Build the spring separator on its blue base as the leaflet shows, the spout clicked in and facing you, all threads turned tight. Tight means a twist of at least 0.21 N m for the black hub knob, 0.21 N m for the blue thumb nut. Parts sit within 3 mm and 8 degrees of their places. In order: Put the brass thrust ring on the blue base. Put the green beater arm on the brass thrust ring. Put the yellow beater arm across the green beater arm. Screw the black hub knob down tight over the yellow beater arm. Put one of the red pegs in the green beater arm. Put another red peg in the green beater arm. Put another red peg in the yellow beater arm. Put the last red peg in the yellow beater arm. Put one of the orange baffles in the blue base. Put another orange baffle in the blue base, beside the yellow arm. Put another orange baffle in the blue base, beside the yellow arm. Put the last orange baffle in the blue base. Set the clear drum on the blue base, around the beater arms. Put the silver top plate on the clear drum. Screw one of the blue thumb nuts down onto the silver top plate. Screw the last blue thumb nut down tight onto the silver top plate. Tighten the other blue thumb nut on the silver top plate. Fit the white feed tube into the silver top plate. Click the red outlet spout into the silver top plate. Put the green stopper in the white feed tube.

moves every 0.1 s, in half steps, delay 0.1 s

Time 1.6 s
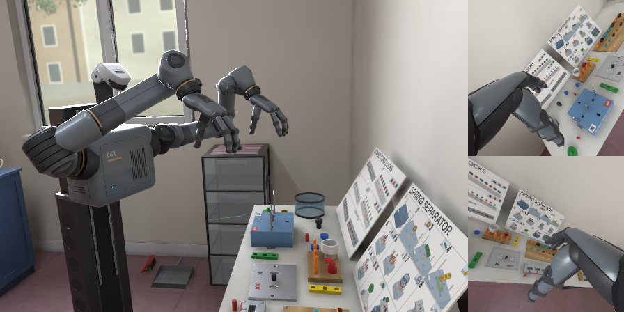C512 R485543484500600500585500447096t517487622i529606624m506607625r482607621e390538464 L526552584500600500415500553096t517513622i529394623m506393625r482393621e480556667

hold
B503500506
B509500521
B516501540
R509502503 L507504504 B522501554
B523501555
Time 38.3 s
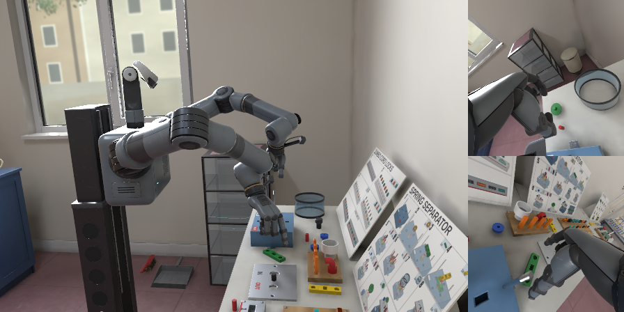C512 R523624523501600499549499413066t517491623i529601625m506544575r487540566e470532481 L538599602502600498509498400023t518481608i526427609m506456575r487460566e489526644

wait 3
Rt500499500i500502500
Rt500497499i501503499
Ri500503499
Rt500497499
hold
hold
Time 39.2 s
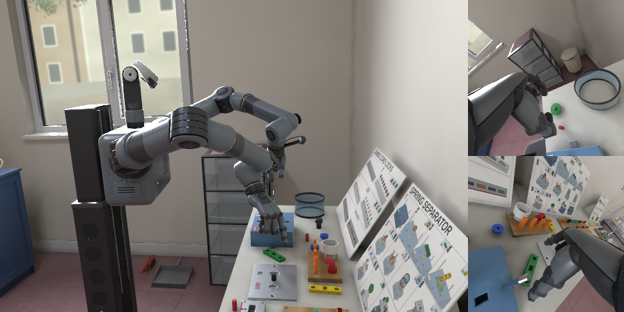C512 R523624523501600499549499413070t517488622i529604624m506544575r487540566e470531481 L538599602502600498509498400023t518481608i526427609m506456575r487460566e489526644

hold
R500476500500510500500t500502501i500497501 L499478504500508500500
R500450500500520500500t500508502i499492501 L496454513500516500500
R499424501499534499500t500511502i499489501 L485436536500532500500
R499408501499550499500t500513501i499490500 L475432560501548499500
R497404503500558500500e499472518 L471444575501556499500
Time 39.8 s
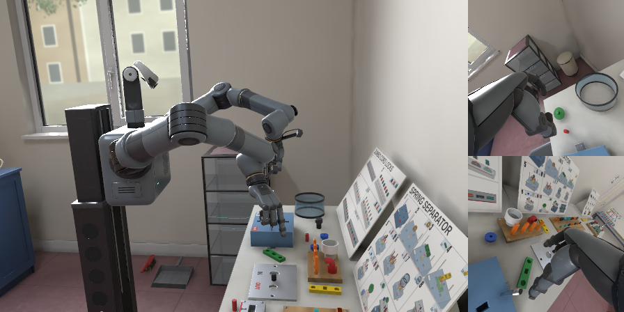C512 R523614523501600499535499406060t517493623i528595627m506544575r487540566e469528481 L537591605502600498495498400023t518481608i526427609m506456575r487460566e485521650

R499414504500562500500i500494493e505476524 L470460582503560500500
R501438504500564500500i500491488e510478532 L471472581503562500500
R502468507500562500500t500501496i500489485e513474544 L471480578503562500500
R501516504500562500500t500506491i500490489e523492542 L470490580503562503500
R500556503500562500500t500512485i500497495e533524529 L469494584503562503500
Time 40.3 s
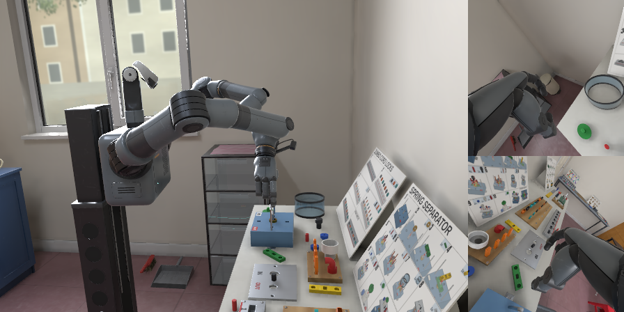C512 R522595524501600500478500402042t517503623i527580614m506544575r487540566e470521489 L529580627502600499442500419023t518481608i526427609m506456575r487460566e463517679

R501580501500562500500t500510486i500498498e536548518 L467504585501562501500
R501586499501562499500t500509492i500498500e533556512 L466512587503560500500
R500588500501562499500t500498503i500495499 L469524581503552500500
R497590500501560499500t500502499i500498500 L474532570501542501500
R499590499501550499500t500502498i500499500 L485536544501528501500
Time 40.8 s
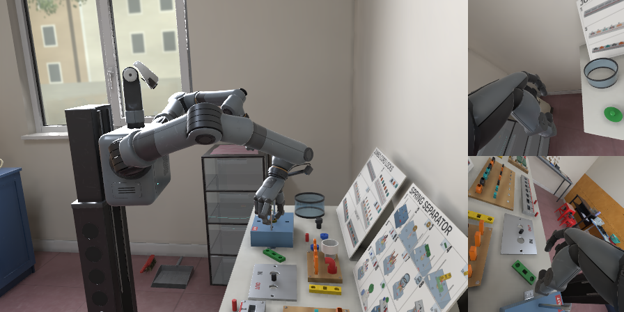C512 R523615525501600499427500432025t517517609i526573609m506544575r487540566e479533494 L520583650502600500407502463023t518481608i526427609m506456575r487460566e430534701

R501582499503538500500t500507496i500498500m500500498r500501498 L495532520500516500500
R501562499503524500500t500502499i500501500m500500501r500500501 L497518506500508500500
R501542499501510499500m500500501r500500501
R500520500m500500501
hold
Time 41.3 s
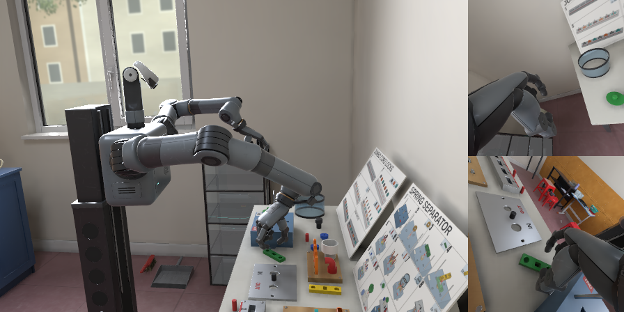C512 R523634524501600500409501458022t517520608i526572609m506544575r487540567e483547495 L518589656501600501403501477023t518481608i526427609m506456575r487460566e421540703

hold
R500498500500500500500 L501500499
hold
hold
hold
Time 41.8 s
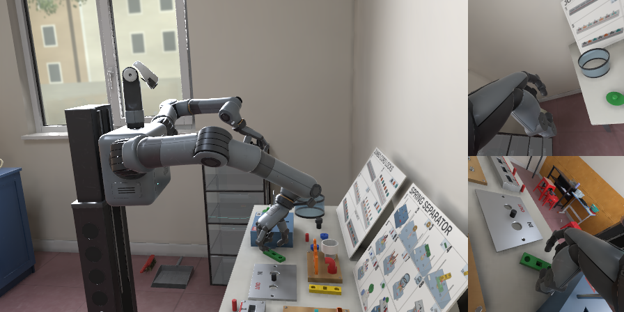C512 R523635524501600500409501458022t517520608i526573609m506544575r487540567e483547495 L518589656501600500403501477023t518481608i526427609m506456575r487460566e421540703

hold
L499500501
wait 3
R501506499
R501514499501502501500
R501524499
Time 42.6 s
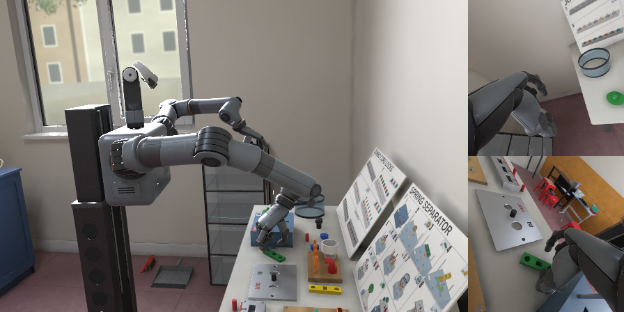C512 R523636524501600500409501458022t517520608i526573609m506544575r487540567e483547495 L518589656501600500403501477023t518481608i526427609m506456575r487460566e421540703

R501530499
R500530500
R500524500
hold
R499504499
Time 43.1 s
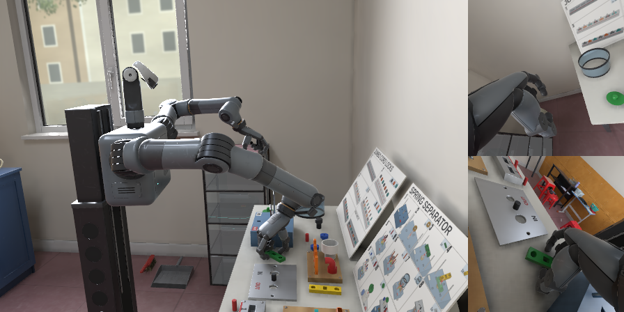C512 R523642524500600501409501459022t517520607i526573608m506544575r487540567e484552496 L518589656501600500403501477023t518481608i526427609m506456575r487460566e421540703

Ri500500501
hold
Rt500502500i500498501
Rt500505500i500496500
Ri500495500
hold
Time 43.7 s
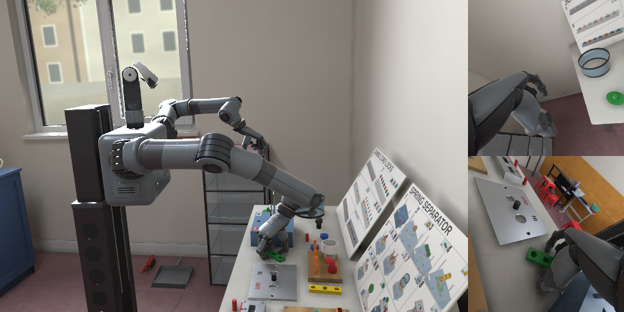C512 R523643524501600500409501459018t517522607i526570608m506544575r487540567e484552496 L518589656501600500403501477023t518481608i526427609m506456575r487460566e421540703

R500504500i500496501
Ri500496501
Rt500496501i500496501
Ri500496500
Ri500496500
Ri500496500
Ri500496501
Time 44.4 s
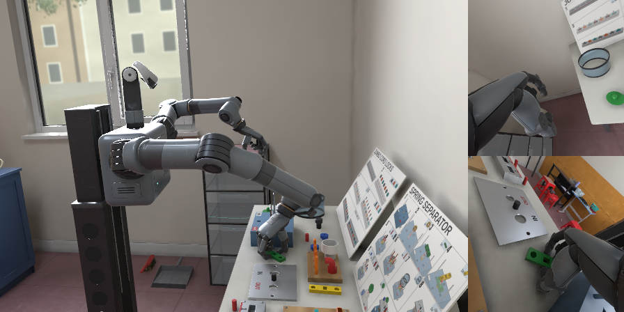C512 R523643524501600501409501459014t518522607i525562608m506544575r487540567e484552496 L518589656501600500403501477023t518481608i526427609m506456575r487460566e421540703

Ri500496501
Rt499500500i500501500
Rt500503500i500499499m500500498r500500498
Rt500504500m500500497r500500497
Rt500504500i500497499m500500497
R499504499500500500500i500496499m500500497r500500497
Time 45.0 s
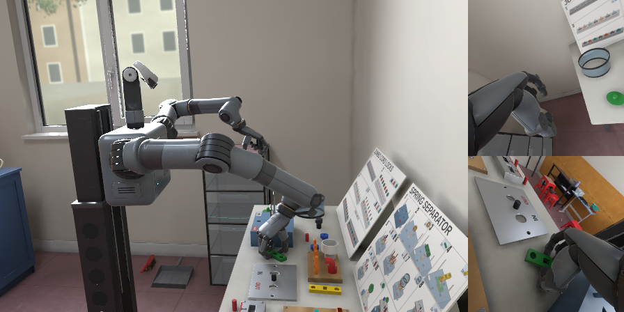C512 R523643524501600501409501459012t517524607i525560608m506544573r487540565e484552496 L518589657501600500403501477023t518481608i526427609m506456575r487460566e421540703

R499504499m500500497r500500497
hold
R499500499500498500500m500500497r500500497
R499480499500492500500
R500454500500480500500m500500497r500501498
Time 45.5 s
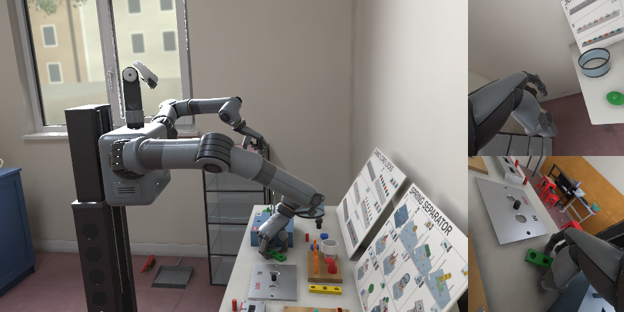C512 R523642524501600501409501458011t517525608i525560609m506544568r487540560e484552496 L518589656501600500403501477023t518481608i526427609m506456575r487460566e421540703

R500424503500456500500
R500406503500432500500e484420502
R500400506500416500500m500501499r500501499
R502402507499406501500
R502408510499402501500
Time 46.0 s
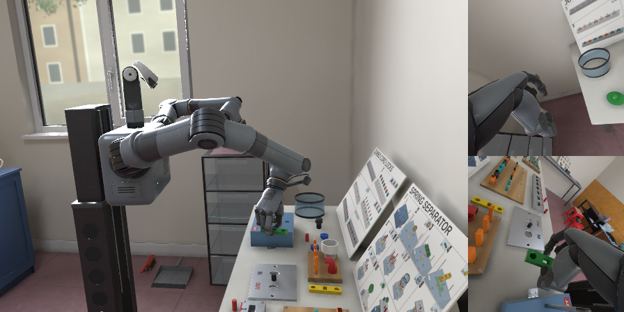C512 R523620525501600502447502415011t517525608i525560609m506544566r487542559e480535495 L518589657501600500403501477023t518481608i526427609m506456575r487460566e421540703

R500414511500402500500
R500416514499402499500e444436471
R502416518499402499500e439444466
R503416523499402501500e434460456
R502414527499404501500e433474449
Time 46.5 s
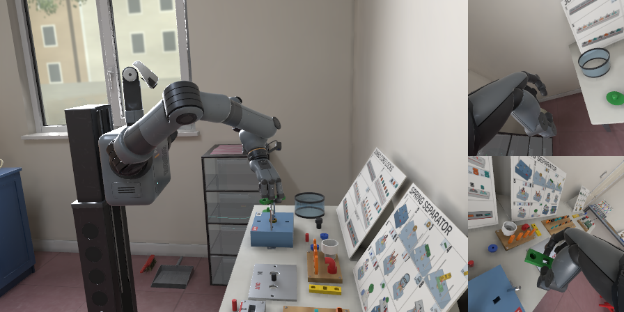C512 R524596529501600501538501407011t517525608i525560609m506545565r487542558e466517488 L518589656501600500403501477023t518481608i526427609m506456575r487460566e421540703

R503412537500406500500e436484451
R505414549500410500500e450492463
R507432571500432500500e484492496
R510460588501456501500e517486528
R511512589501478501500
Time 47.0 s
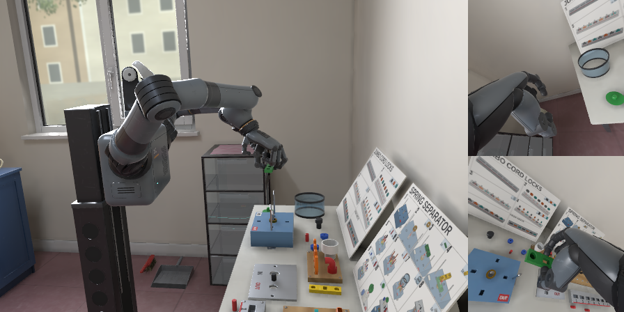C512 R525575543501600501591500460011t517525608i525560609m506545565r487542558e453512479 L518589656501600501403501477023t518481608i526427609m506456575r487460566e421540703

R510562576
R506592554
R503602534
R500608520
R499604513e540528533
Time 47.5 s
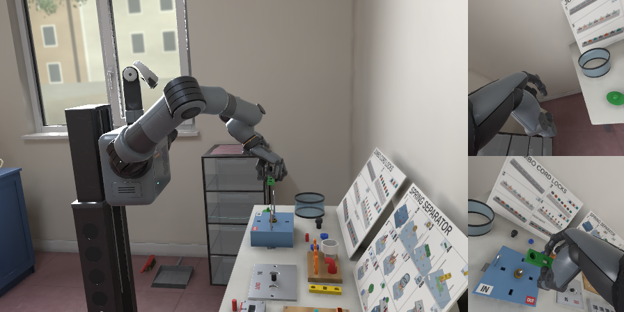C512 R527594560500600501594500465011t517525608i525560609m506545565r487542558e467514491 L518589656501600501403501477023t518481608i526427609m506456575r487460566e421540703

R500592508
R500574506
R499554501
R499536499
R500518497
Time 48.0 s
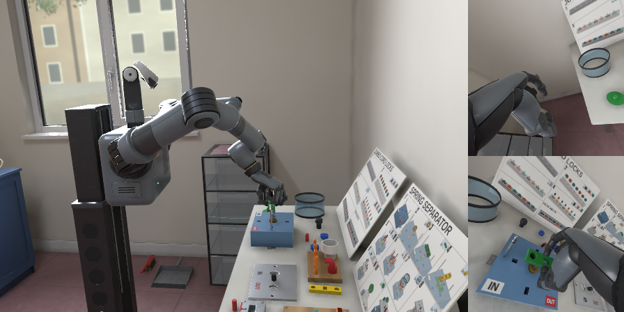C512 R527615561500600501594501465011t517525608i525560609m506545565r487542558e476521498 L518589656501600500403501477023t518481608i526427609m506456575r487460566e421540703

hold
R499500501
hold
hold
hold
R503502497500502494500
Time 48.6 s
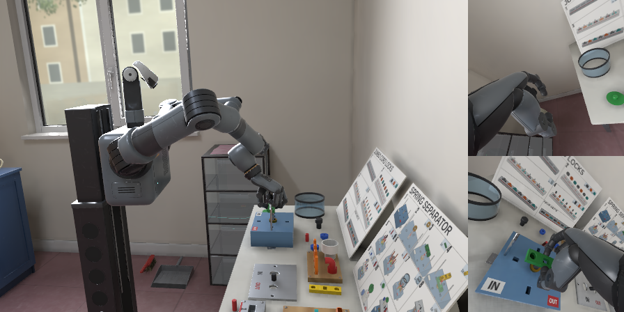C512 R527617561500600501594500465011t517525608i525560609m506545565r487542558e476523499 L518589656501600500403501477023t518481608i526427609m506456575r487460566e421540703

R506504497500506492500
R501506499
R501508499
R500514500
R499518499
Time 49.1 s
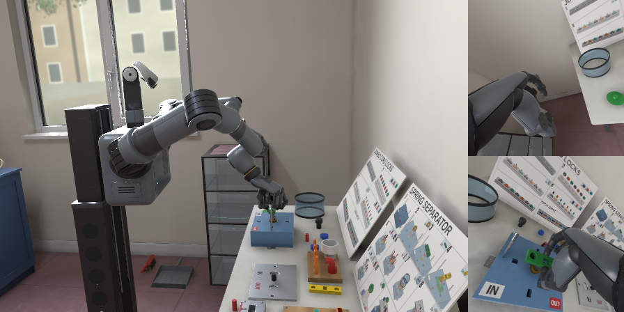C512 R528618561504600501593497462011t517525608i525560609m506545565r487542558e477523500 L518589656501600500403501477023t518481608i526427609m506456575r487460566e421540703

R499520499
R500520500t502502499
R500520500
R500522500
R500518500
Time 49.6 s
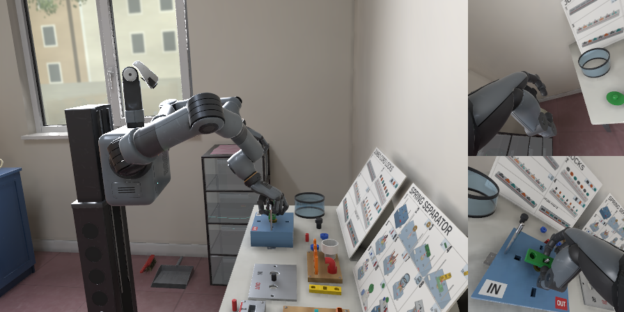C512 R528623561504600501593497462011t518525608i525560609m506545565r487542558e479526501 L518589656501600500403501477023t518481608i526427609m506456575r487460566e421540703

R500514500
hold
R499502501
hold
hold
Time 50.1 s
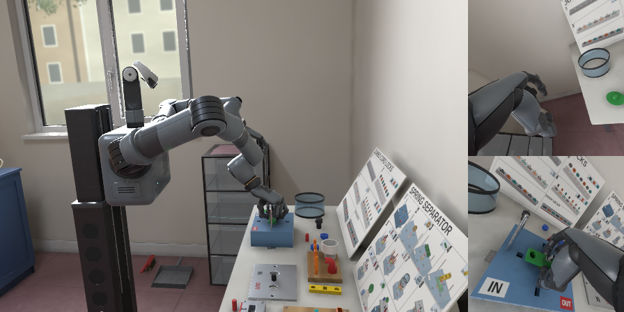C512 R528627561504600501593497462011t518525607i525561609m506545565r487542558e480527502 L518589656501600500403501477023t518481608i526427609m506456575r487460566e421540703

Rt500501500i500497499
Rt500499500i500499500
Ri500501500
Rt500498500i500502500
Rt500497500i500502500
Rt500497501i500503500
Rt500493501i501511500m500499503r500499503
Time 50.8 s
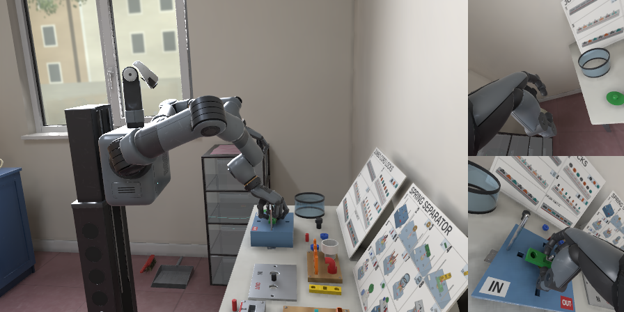C512 R528627561504600501593497462015t518523608i525563610m506545565r487542558e480527502 L518589656501600500403501477023t518481608i526427609m506456575r487460566e421540703

Rt500495500m500500505r500499505
Rt500499499i501507499m500499507r500499506
Rm500500506r500499505
hold
Rt499501500m500500502r500500502
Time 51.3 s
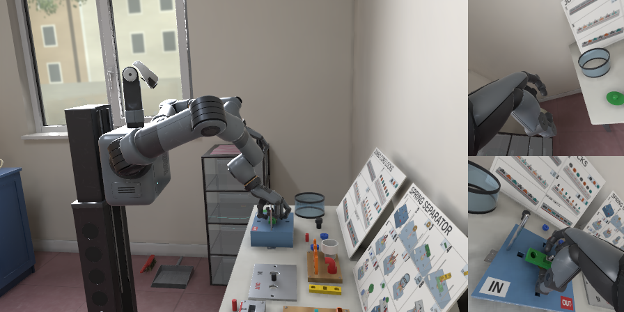C512 R528627561504600501593497462023t518519607i526573609m506544573r487540565e480527502 L518589656501600500403501477023t518481608i526427609m506456575r487460566e421540703

hold
Rm500500501
hold
R500490500
R500472500
R500454500
R500442500
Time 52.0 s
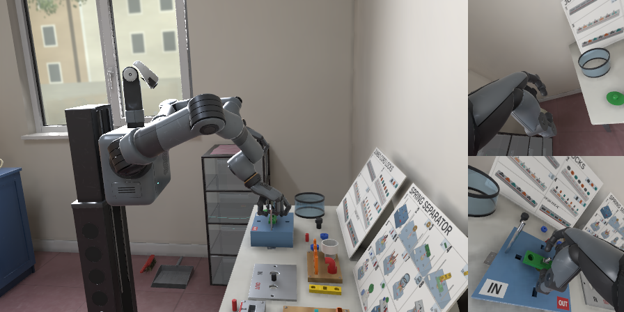C512 R528623561504600501593497462023t517519608i526573609m506544575r487540566e479526501 L518589656501600500403501477023t518481608i526427609m506456575r487460566e421540703

R500444497
R500458500
R500476500e490484499
hold
R500498500
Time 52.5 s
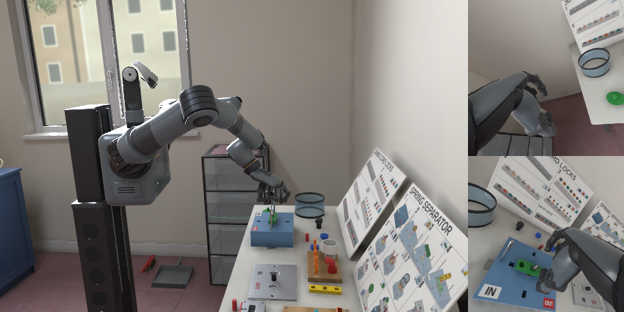C512 R528612561504600501593497462023t517519608i526573609m506544575r487540566e475520498 L518589656501600500403501477023t518481608i526427609m506456575r487460566e421540703

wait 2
Rt500500501i500501502
Rt500495508i500507510
Rt500484514i502519515
Rt500473513i502525512
Rt500475506i501519505
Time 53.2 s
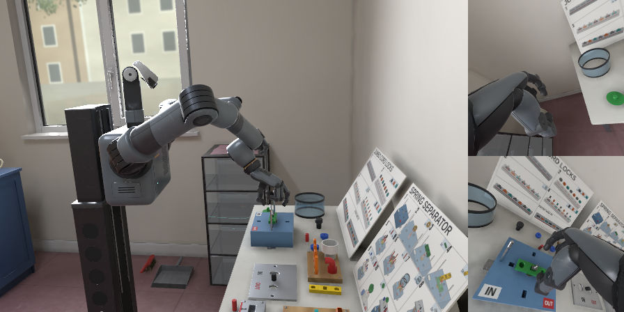C512 R528612561504600501593497462040t517509619i527588622m506544575r487540566e475520498 L518589656501600500403501477023t518481608i526427609m506456575r487460566e421540703

hold
Ri500505499
Rt500496499
Rt500498500
R501496499t500503501i500497501
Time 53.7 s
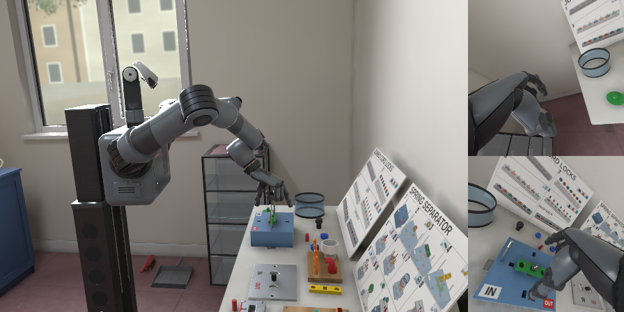C512 R528612561504600501593497462070t517488622i529605624m506544575r487540566e475520498 L518589656501600500403501477023t518481608i526427609m506456575r487460566e421540703

R503478494
R505456483
R511444455
R517446428
R523460408500498500500
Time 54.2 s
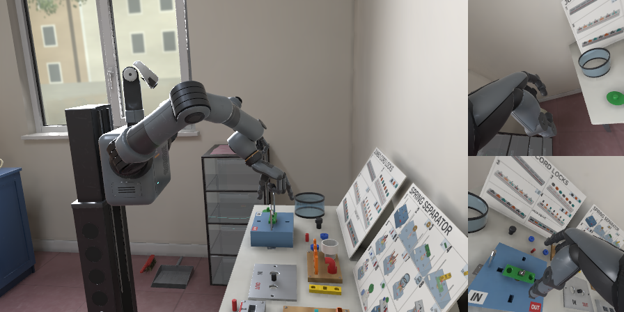C512 R530602554504600501593497462065t517492623i529601625m506544575r487540566e470517493 L518589657501600500403501477023t518481608i526427609m506456575r487460566e421540703

R527474398
R530488395499498501500
R530498395e453514448
R528504396
R528508396500498500500
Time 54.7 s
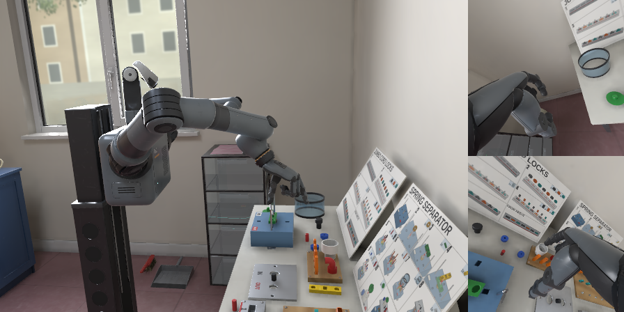C512 R537597526504600501593497464065t517492623i529601625m506544575r487540566e456520475 L518589656501600500403501477023t518481608i526427609m506456575r487460566e421540703

R527516395
R528522396500498500500
R528528399
R527532401499498501500
R525540405e493518487
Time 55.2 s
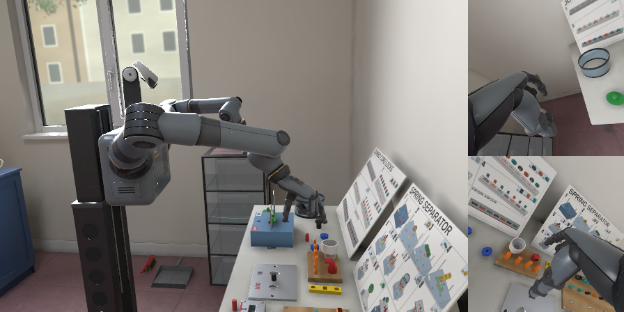C512 R545603498503600501594498466065t517492623i529601625m506544575r487540566e447527465 L518589656501600500403501477023t518481608i526427609m506456575r487460566e421540703

R526548408e501518493
R524560415499498499500
R522570423
R515576445
R509576467
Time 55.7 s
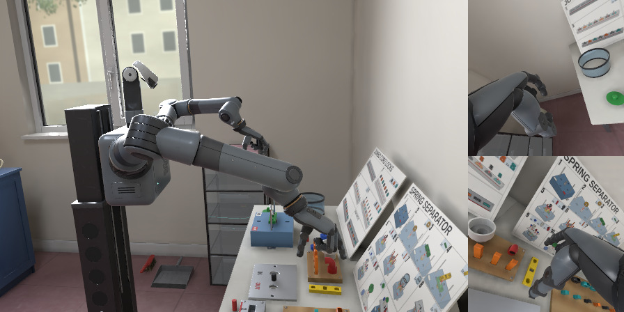C512 R551619474502600500594498467065t517492623i529601625m506544575r487540566e448534463 L518589656501600500403501477023t518481608i526427609m506456575r487460566e421540703

R504560484
R501540496
R501520501
hold
hold
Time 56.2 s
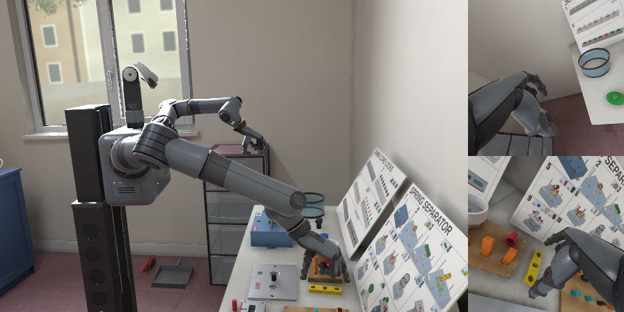C512 R552631471503600500594497467065t517492623i529601625m506544575r487540566e453539463 L518589656501600500403501477023t518481608i526427609m506456575r487460566e421540703

R500498500500498500500
hold
hold
R500506500
R500512503503502500500
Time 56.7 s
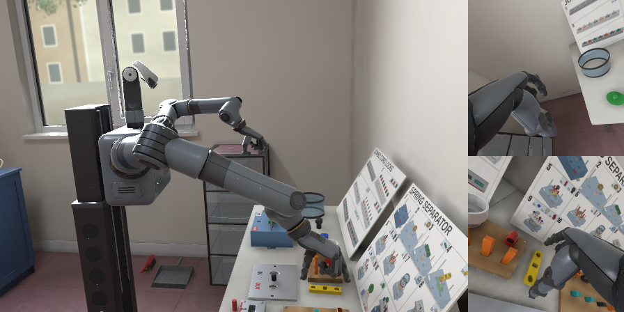C512 R552631471503600499595497468065t517492623i529601625m506544575r487540566e453539463 L518589656501600500403501477023t518481608i526427609m506456575r487460566e421540703

R500522503
R500530500500500500500
R499530499
R500522500e514502508
R500512500e509500506
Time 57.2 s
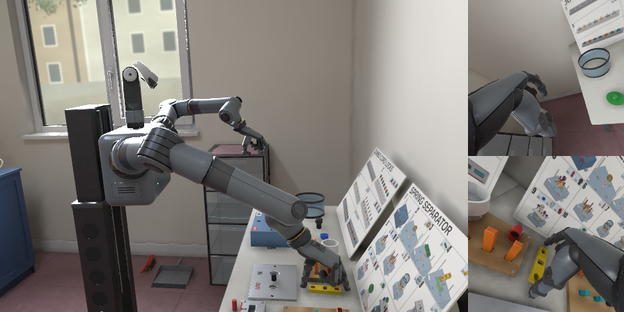C512 R552637471503600500594498467065t517492623i529601625m506544575r487540566e455542464 L518589656501600500403501477023t518481608i526427609m506456575r487460566e421540703

hold
hold
hold
R500502500
R500504500
hold
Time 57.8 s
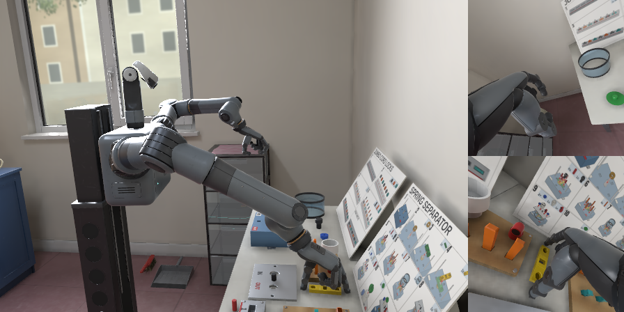C512 R552638471503600500594498467065t517491623i529601625m506544575r487540566e456542465 L518589656501600500403501477023t518481608i526427609m506456575r487460566e421540703

Rt501500500
hold
hold
Rt500508501i499494500
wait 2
Rt500507501i499495500
Rt500507500i499495500
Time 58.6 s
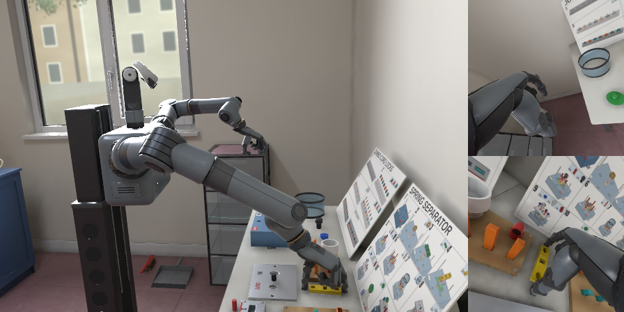C512 R552638472502600500594498467058t516495623i528595625m506544575r487540566e456542465 L518589656501600500403501477023t518481608i526427609m506456575r487460566e421540703

Ri500495500
Rt501507500i500495500
Rt501505501
Rt501509502i500492501m500500497r500500498
Rt501511502i499490501r500500497
Rm500500497
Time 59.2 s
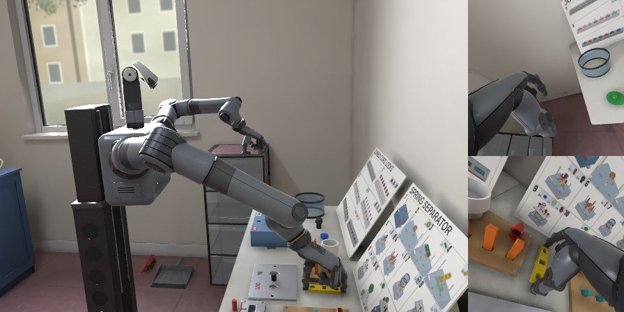C512 R552638472502600501595498467054t516498623i528591625m506544573r487540565e456542465 L518589656501600500403501477023t518481608i526427609m506456575r487460566e421540703

Rt501513501i499490500m500500497r500500497
Rm500500497r500500497
Rm500500497
Rm500500497r500500497
R499492499
R500472500m500500497r500501497
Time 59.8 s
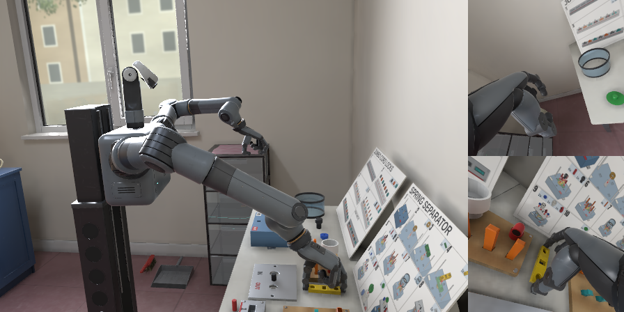C512 R552638472502600501594498467053t516498623i528591625m506544568r487541561e456542465 L518589656501600500403501477023t518481608i526427609m506456575r487460566e421540703

R500442508
R492418523m500500497r500501498
R486410543
R484414560500498500500
R480424572e480466503
